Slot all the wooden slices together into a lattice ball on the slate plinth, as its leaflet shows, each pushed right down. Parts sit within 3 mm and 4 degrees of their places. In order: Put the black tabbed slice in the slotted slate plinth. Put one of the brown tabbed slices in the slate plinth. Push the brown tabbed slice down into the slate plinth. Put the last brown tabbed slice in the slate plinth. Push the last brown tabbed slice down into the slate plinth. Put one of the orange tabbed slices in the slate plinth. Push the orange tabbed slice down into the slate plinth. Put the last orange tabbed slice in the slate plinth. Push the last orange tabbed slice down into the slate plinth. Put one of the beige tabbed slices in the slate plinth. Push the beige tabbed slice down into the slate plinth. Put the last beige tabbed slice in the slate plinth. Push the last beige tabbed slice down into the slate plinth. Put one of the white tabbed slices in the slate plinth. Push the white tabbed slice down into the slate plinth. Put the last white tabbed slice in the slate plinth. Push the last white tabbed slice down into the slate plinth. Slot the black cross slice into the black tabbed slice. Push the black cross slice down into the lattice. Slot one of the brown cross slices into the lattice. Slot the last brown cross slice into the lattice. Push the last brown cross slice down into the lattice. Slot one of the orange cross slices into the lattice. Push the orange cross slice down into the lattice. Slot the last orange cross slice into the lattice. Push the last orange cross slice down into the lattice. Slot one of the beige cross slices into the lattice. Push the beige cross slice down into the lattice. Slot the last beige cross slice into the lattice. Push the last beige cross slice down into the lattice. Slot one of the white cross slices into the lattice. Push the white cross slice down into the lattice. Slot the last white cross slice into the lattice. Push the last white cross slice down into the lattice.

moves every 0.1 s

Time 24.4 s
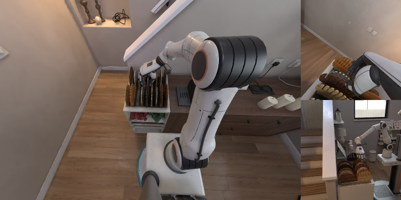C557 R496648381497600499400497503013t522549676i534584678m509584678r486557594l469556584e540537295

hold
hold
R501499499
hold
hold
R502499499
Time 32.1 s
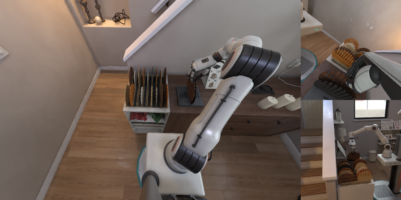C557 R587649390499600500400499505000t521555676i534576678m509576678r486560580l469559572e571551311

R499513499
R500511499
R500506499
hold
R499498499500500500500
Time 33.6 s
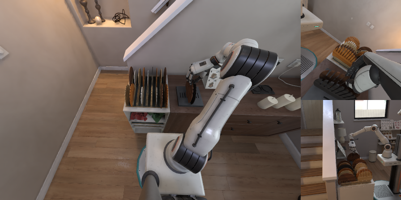C557 R586654391499600500400499505000t522555676i534576678m509576677r485561579l469559572e572552312

hold
R500499499500499498500
R500499499500498498500
hold
hold
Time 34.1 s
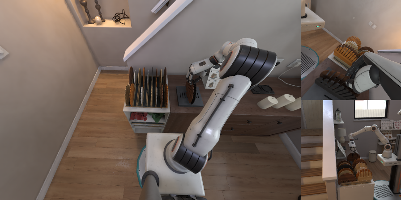C557 R586654391502600500400502502000t522555676i534576678m509576677r485561579l469559572e571552312

hold
hold
R500499499501501499500
R500499500501501498500
hold
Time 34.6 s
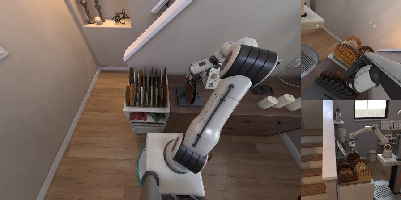C557 R586654391503600501400503503000t522555676i534576678m509576677r485561579l469559572e571551312

R499499499500500499500
hold
hold
hold
R499500498t501512497
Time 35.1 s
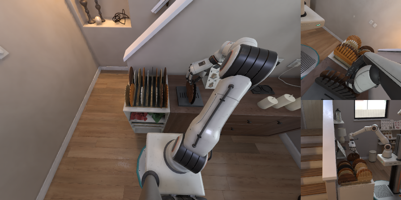C557 R586654391504600501400504503000t522555676i534576678m509576677r485561579l469559572e570551312

hold
R499501498
R499502498
R500504499
R500504499
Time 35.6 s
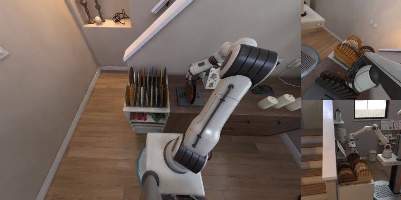C557 R586655391504600501400504503000t521555677i534576678m509576677r485561579l469559572e570551312

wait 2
R500501498
R500499498
R500497499
R500496499t502513495i499494498m499495498
R500496499
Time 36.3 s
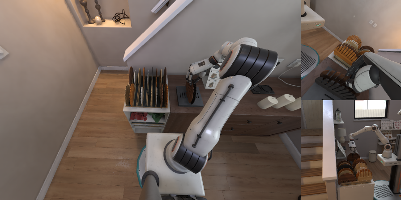C557 R586654391504600501400504503000t521555676i534576678m509576677r485561579l469559572e570551311

hold
hold
hold
R500499499500499501500
hold
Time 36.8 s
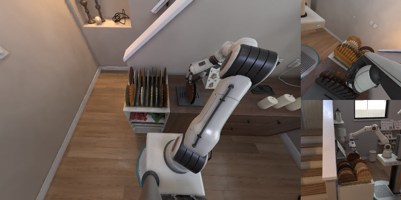C557 R586654391503600501400503502000t521555676i534576678m509576677r485561579l469559572e570551312

R501499499499500502500
hold
R500499499500500501500
hold
hold
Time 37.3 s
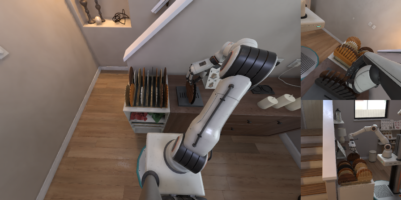C557 R586654391501600500400501502000t521555676i534576678m509576677r485561579l469559572e571552312

R499500500
R499501500
R499502500
R500503499
R500503499
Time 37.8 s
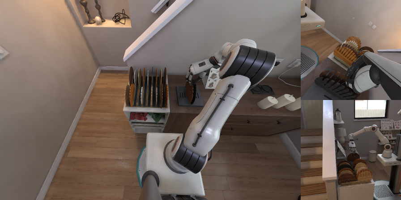C557 R586656391501600500400501502000t521555676i534576678m509576677r485561579l469559572e572553313

R500503499
hold
hold
R499499499
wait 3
R501500498500500501500
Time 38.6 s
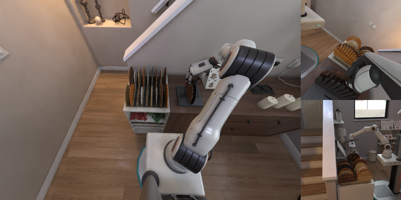C557 R586656391501600500400501502000t521555676i534576678m509576677r485561579l469559572e572553313

R501501498
R502502499501500501500
R501502499501500501500
R501502498500500501500
R501502499500500501500
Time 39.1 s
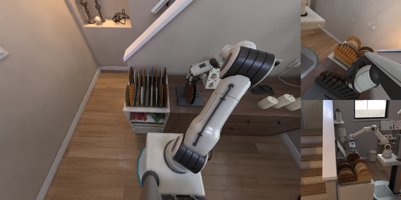C557 R587658391498600500400498502000t521555676i534576678m509576677r485561579l469559572e573554314

R501501499
hold
R500499499
hold
Rt502510497i499495498m500497499
Rt501503499i500498499m500499499
Rt500499500i500501500m500501500l500500501
Rt500499500i500501500m500501500l500500501
Rt500498500i500502500m500502500l501500500
Ri500502500m500502500l501500500
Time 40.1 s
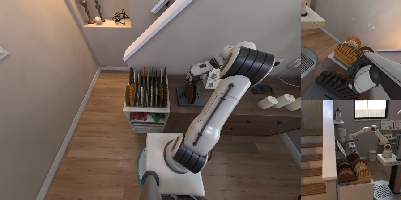C557 R587658391498600501400498502003t521553676i534577678m509577677r485561579l468559573e573554314

hold
hold
hold
R500493499
R500487499r501500500l499500500
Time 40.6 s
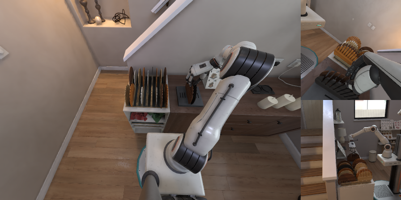C557 R587657391498600500400498502006t521551676i534579678m509579677r485561579l469559573e573554314

R499484499
R498487499500500501500i500502500m500502500r501499502l500499502
R497492499r501495505l502496504
R496497499499501502500i499502500r500498508l502498504
R496502499r499499505l502498507
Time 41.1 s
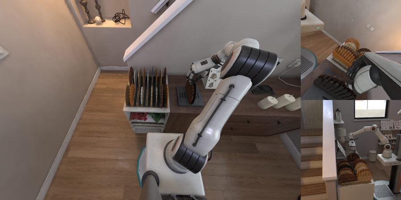C557 R586652391496600500400496503008t522551676i534581678m509581677r487557584l469556576e573553313

R499506499r499500504l501499506
R499506499r500500503l501499505
R499505499r500500503
Rr500500503l500500502
Rr500500503l500500502
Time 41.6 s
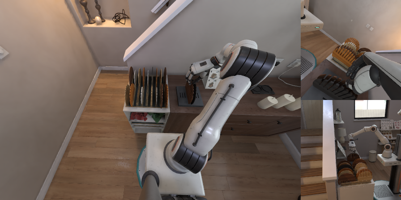C557 R586654391496600500400496503007t522553676i533581678m509581677r486557590l470555583e573554313

Rt500498501r500500503
hold
R500499499t499495501i500502500m500503500
R498485498499503500500t499494501
R496472498499507499500
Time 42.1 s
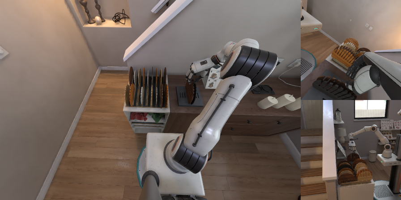C557 R586652391496600499400496505012t521549677i533583678m509583677r486557593l470555584e572553312

R493473498498512498500t500499500
R490485498497516498500t500501500
R489493498497517497500
R489494498497518497500
R489495498497518497500
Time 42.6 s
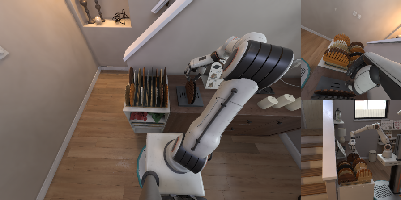C557 R581644390500600494406502534014t521549677i533583678m509584677r486557593l470555584e566545304

R490496498497518497500
R490497498498517497500
R490497497498517497500
R489497497497518496500
R490497498497518496500
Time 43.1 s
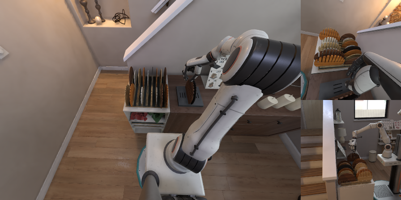C557 R575643389503599486426512566013t521549677i533583678m509584677r486557593l470555584e559539296

R490497498498517497500
R490497498498517497500
R490497498498518497500
R490498498498518496500
R490498497498518496500
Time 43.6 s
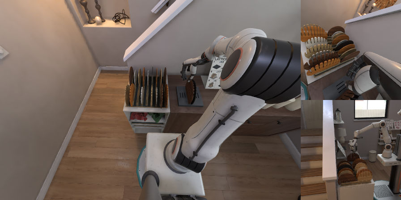C557 R570642388503598479453520586013t521549677i533583678m509584677r486557593l470555584e553535288

R489497497499518497500
R490498497499518497500
R490498498499517497500
R489498498499518497500
R490498497499518496500
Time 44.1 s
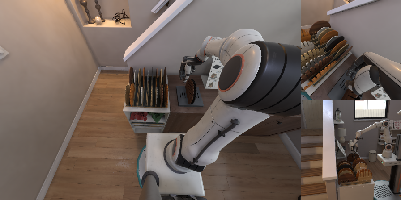C557 R564641387501597476487524596013t521549677i533583678m509584677r486557593l470555584e548533280

R490499497500518496500
R489499497500518497500
R489499497500518497500
R489499497501518496500
R489500497501518496500
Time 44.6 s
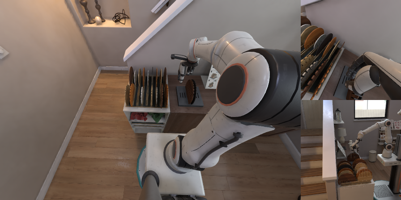C557 R559641386498597477519523596013t521549677i533583678m509584677r486557593l470555584e545532274

R489500497501518496500
R490500497502518496500
R490500496502518496500
R489500496502518496500
R488500497503518496500
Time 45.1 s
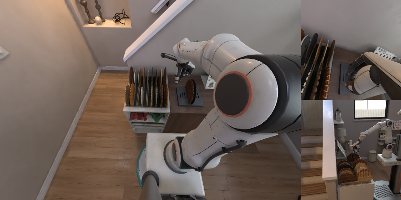C557 R553642385498598483555516582013t521549677i533583678m509584677r486557593l470555584e543531272

R488501497503517496500
R489502496503517495500
R489502496503517495500
R488502496503518496500
R487502496503518496500
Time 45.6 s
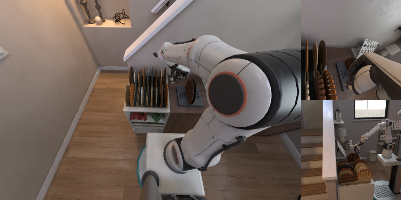C557 R546642384501600491580505560013t521549677i533583678m509584677r486557593l470555584e541532274

R487502496503518496500
R487502496503517496500
R487503496502517496500
R486504496502518497500
R485505496503518497500
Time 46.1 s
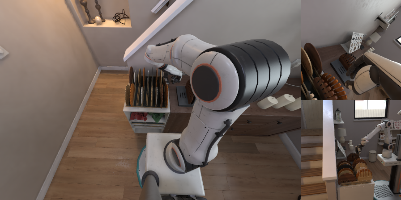C557 R539644382507600497595495530013t521549677i533583678m509584677r486557593l470555584e536533283

R483506495503518496500
R480507495503518496500
R476509495502517496500
R474511494502516497500
R483508495501510499500
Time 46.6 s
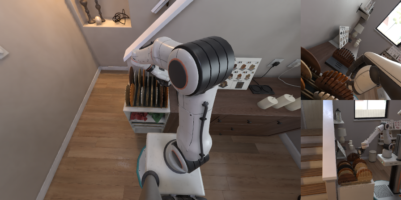C557 R528648380514599500599486498013t521549677i533583678m509584677r486557593l470555584e527538294

R495503497
hold
hold
R501499499500500500500
hold
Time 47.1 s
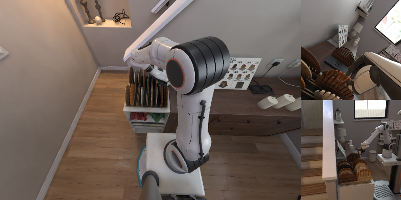C557 R527648380514599500599486497013t521549677i533583678m509584677r486557593l470555584e526539296

R500503500
R498510502500499500500
R498515503
R499517502500499500500
R501517500
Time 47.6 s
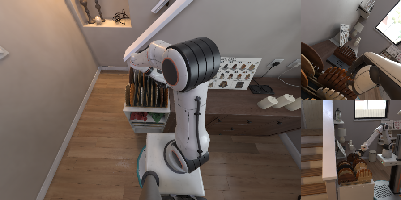C557 R526655381514599500599486498013t521549677i533583678m509584677r486557593l470555584e524541299

R501517499
R501512499
R501505499
R501500498
hold
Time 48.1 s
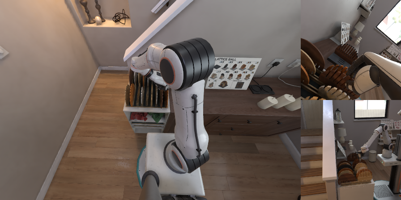C557 R526660381514599500599486498013t521549677i533583678m509584677r486557593l470555584e523542301

hold
hold
hold
R502499499
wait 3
Rt500506500i500495500m500496501
hold
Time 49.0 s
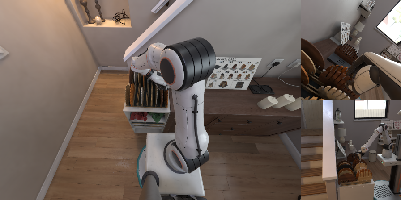C557 R527659381514599500599486498012t521550677i533582678m509583678r486557593l470555584e523542301

Rt500506500i500495500m500495500
Rt500506500i500494500m500494500
Rt500501500i500499500m500494500
Rt500502499i500498499m500499499
Rt501508497i499496498m500498498r500500499l500500499
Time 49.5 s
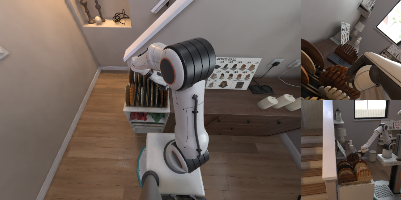C557 R527659381514599500599486498002t521554678i534578678m509577679r486557593l470555584e523542301

Rt502514495i499494498m500497497r500500496l501501496
Rt502516495i498493498m499494497
Rr500500496l501501496
R501494499500500502500i498492497r500500496l501501496
R502485499500500504500r500500496
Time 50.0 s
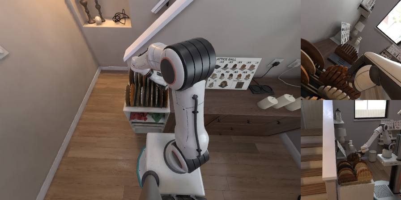C557 R527659381513599500599487498000t521556677i533577679m508578678r486557588l470557579e524542300

R503477499500500506500r500501496l500501497
R503472499500500507500m500494497r500501496l500501497
R502465499500500505500
R501456499r499501496l500501497
R501450499
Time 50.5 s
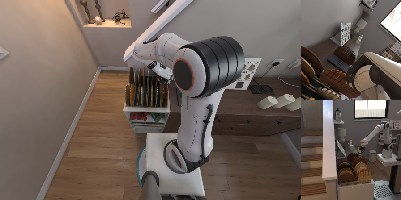C557 R527645381504600500600496498000t521556677i533577678m509577678r486558583l470558575e530537291

R501449499500500500500
R502448499r500502499l500501499
R505450499
R516456501
R531469503
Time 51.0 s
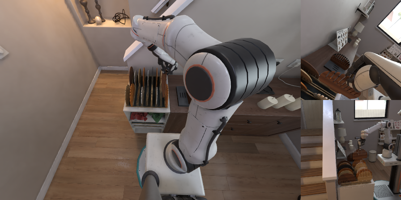C557 R530615381504600500600496498000t521556677i533577678m509577678r486560580l469560573e534534284

R543482504500500501500
R551492505
R553497505500501500500
R551499505
R552499505
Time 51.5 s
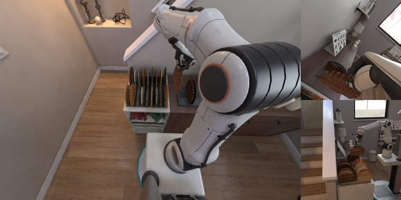C557 R555610384502600499600498498000t521556677i533577678m509577678r486560580l469560573e540533280

R551500504
R552500504501500500500
R552499504
R551499504501501500500
R551499505
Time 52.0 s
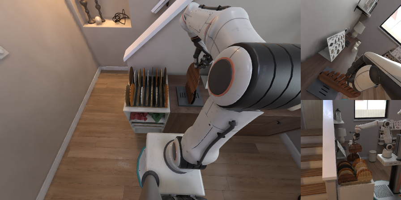C557 R583610387500600499600500497000t521556677i533577678m509577678r486560580l469560573e544533282

R552500505501500500500
R553500505501500501500
R541500503
R519500501
hold
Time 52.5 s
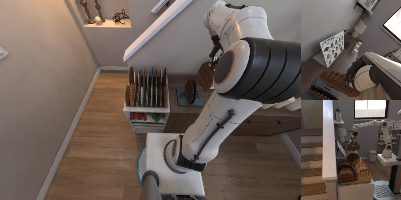C557 R605611390497600500600503497000t521556677i533577678m509577678r486560580l469560573e548534286

hold
hold
hold
hold
R499499499
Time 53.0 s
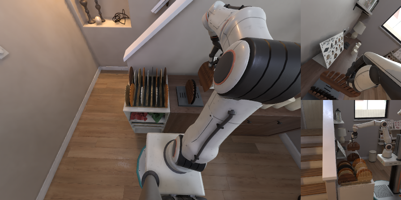C557 R605611390499600500600501497000t521556677i533577678m509577678r486560580l469560573e548534286

R498499499
hold
hold
hold
R499517502500501500500
R498535506501501500500
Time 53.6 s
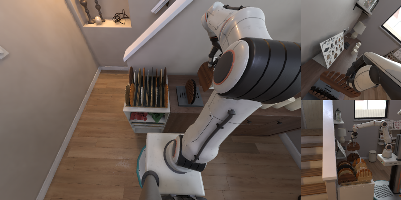C557 R604613391499600500600501497000t521556677i533577678m509577678r486560580l469560573e548535287

R498543506501501500500
R499540502
R499541499
R499540499
R499540499
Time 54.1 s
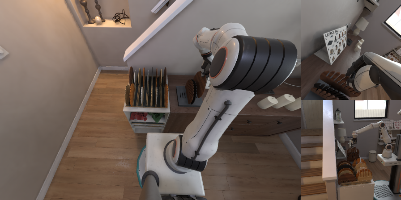C557 R603635392499600501600501496000t521556677i533577678m509577678r486560580l469560573e550537294

R499536499
R499528499
R499519499
R499514499
R500510499
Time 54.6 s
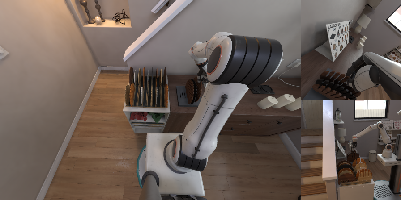C557 R603652392498600501600502496000t521556677i533577678m509577678r486560580l469560573e551539299

R500505499
R500501498
hold
hold
hold
